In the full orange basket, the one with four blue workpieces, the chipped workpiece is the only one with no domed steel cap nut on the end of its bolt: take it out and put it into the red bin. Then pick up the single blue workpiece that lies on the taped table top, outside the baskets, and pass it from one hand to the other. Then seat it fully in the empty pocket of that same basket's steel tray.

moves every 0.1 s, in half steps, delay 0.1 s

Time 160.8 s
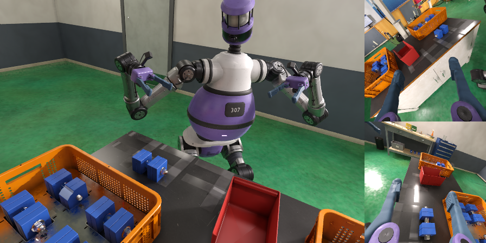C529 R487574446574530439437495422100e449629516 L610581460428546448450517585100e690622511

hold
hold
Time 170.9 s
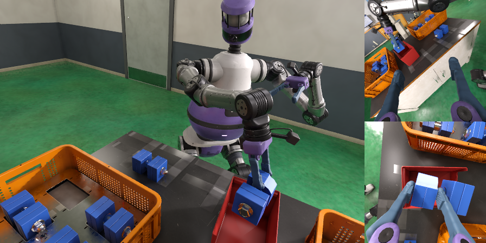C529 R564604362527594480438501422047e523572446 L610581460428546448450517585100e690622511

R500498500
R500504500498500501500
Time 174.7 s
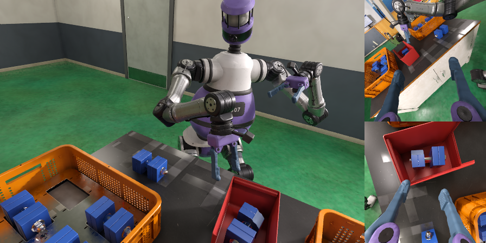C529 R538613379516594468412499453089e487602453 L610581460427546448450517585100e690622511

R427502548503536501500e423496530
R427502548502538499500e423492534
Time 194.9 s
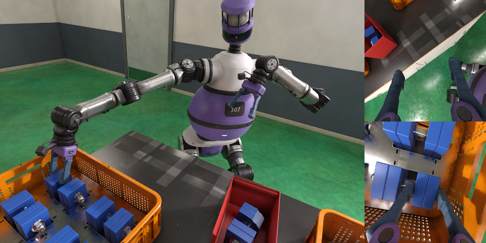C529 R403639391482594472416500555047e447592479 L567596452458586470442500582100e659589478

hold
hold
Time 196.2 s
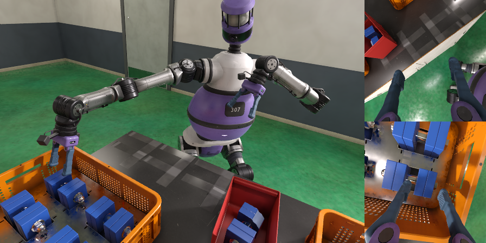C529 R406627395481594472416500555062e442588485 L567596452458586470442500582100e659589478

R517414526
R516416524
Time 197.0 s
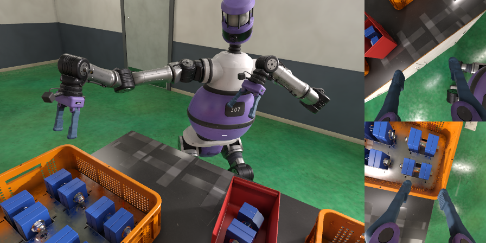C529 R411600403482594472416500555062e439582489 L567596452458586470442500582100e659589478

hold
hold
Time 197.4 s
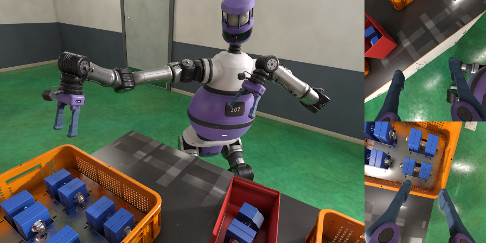C529 R411599403482594472416500555062e439582489 L567596452458586470442500582100e659589478

hold
hold
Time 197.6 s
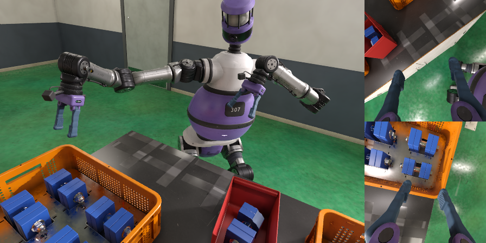C529 R411599403482594472416500555062e439582489 L567596452458586470442500582100e659589478

hold
hold
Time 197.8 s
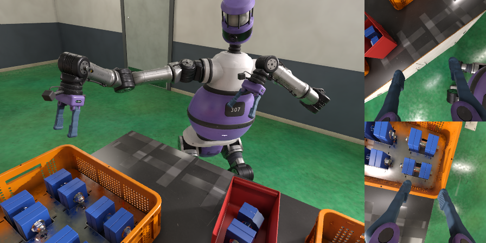C529 R411599403482594472416500555062e439582489 L567596452458586470442500582100e659589478

hold
hold
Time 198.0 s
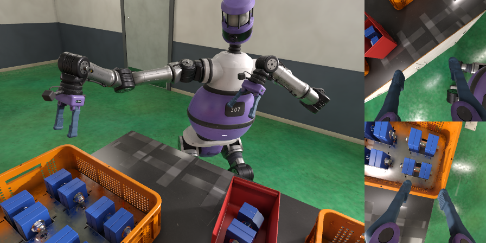C529 R411599403482594472416500555062e439582489 L567596452458586470442500582100e659589478

hold
hold
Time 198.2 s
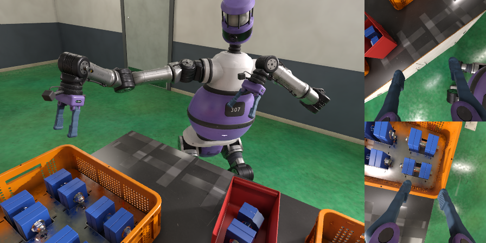C529 R411599403482594472416500555062e439582489 L567596452458586470442500582100e659589478

done
